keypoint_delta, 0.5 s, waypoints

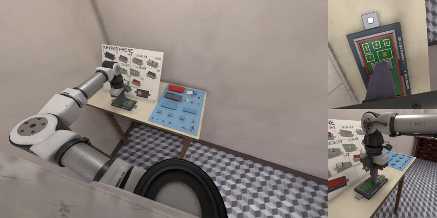R -255 501 490, -1 100 0, -35 0 -94, 0. Camera 531, 0 77 64, 100 0 0

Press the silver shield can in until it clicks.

R500506500
